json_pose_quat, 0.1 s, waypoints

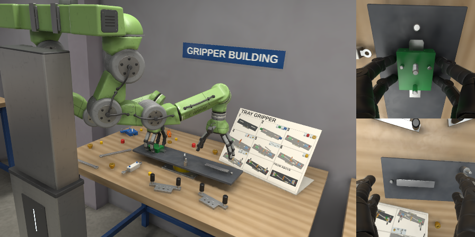R 426 -402 1010, 0 0 -100, -9 100 0, 126, tips 18 -74 147, 18 74 147, -18 74 147, -18 -74 147. L 463 -48 916, -1 0 -100, 100 0 -1, 63, tips 18 39 147, 18 -39 147, -18 -39 147, -18 39 146. Base. Camera -628 -868 1534, 80 51 -32, 54 -84 4
{"right": {"position": [0.426, -0.402, 1.010], "rotation": [0.000, 0.045, -0.999, -0.001], "gripper": 0.126, "thumb": [0.018, -0.074, 0.147], "index": [0.018, 0.074, 0.147], "middle": [-0.018, 0.074, 0.147], "ring": [-0.018, -0.074, 0.147]}, "left": {"position": [0.463, -0.048, 0.916], "rotation": [0.003, -0.708, -0.707, 0.002], "gripper": 0.063, "thumb": [0.018, 0.039, 0.147], "index": [0.018, -0.039, 0.147], "middle": [-0.018, -0.039, 0.147], "ring": [-0.018, 0.039, 0.146]}, "base": [0.000, 0.000, 0.000]}

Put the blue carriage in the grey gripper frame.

{"right": {"position": [0.425, -0.401, 1.010], "rotation": [0.002, 0.039, -0.999, 0.001]}, "left": {"position": [0.464, -0.047, 0.917], "rotation": [0.000, -0.704, -0.710, 0.001], "gripper": 0.069, "thumb": [0.018, 0.043, 0.147], "index": [0.018, -0.043, 0.147], "middle": [-0.018, -0.043, 0.147], "ring": [-0.018, 0.043, 0.146]}, "base": [0.001, 0.000, 0.000]}
